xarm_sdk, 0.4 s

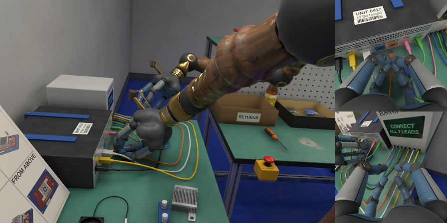R 672 -433 60, 63 54 -56, -18 -59 -78, 36, tips 0 -28 179, 28 0 179, 0 27 179, -27 0 179. L 760 -203 26, 67 -27 -70, 19 -84 51, 5, tips 0 12 178, 13 0 178, 1 -12 178, -13 1 178. Camera 745 492 454, -15 -91 -39, -99 13 8
right.set_servo_cartesian([671.9, -432.9, 59.6, -125.5, -15.7, -38.1])
right.set_gripper_position(156)
right.move_thumb(0.0, -27.9, 179.1)
right.move_index(27.5, 0.0, 179.0)
right.move_middle(0.0, 27.5, 179.0)
right.move_ring(-27.5, 0.0, 178.9)
left.set_servo_cartesian([760.1, -203.0, 26.4, 143.9, -30.6, 33.0])
left.set_gripper_position(23)
left.move_thumb(0.0, 12.3, 178.3)
left.move_index(12.7, 0.5, 177.8)
left.move_middle(1.2, -12.4, 178.2)
left.move_ring(-13.0, 1.0, 178.3)

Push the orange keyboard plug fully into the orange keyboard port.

right.set_servo_cartesian([671.7, -432.8, 59.7, -125.5, -15.7, -38.1])
right.move_thumb(0.0, -27.8, 179.1)
right.move_index(27.9, 0.0, 179.1)
right.move_middle(0.0, 27.9, 179.1)
right.move_ring(-27.8, 0.0, 179.1)
left.set_servo_cartesian([753.5, -200.1, 34.7, 143.9, -30.5, 33.0])
left.set_gripper_position(0)
left.move_thumb(0.0, 10.1, 177.2)
left.move_index(9.5, 0.3, 176.1)
left.move_middle(0.2, -8.9, 176.4)
left.move_ring(-9.9, -0.4, 176.3)
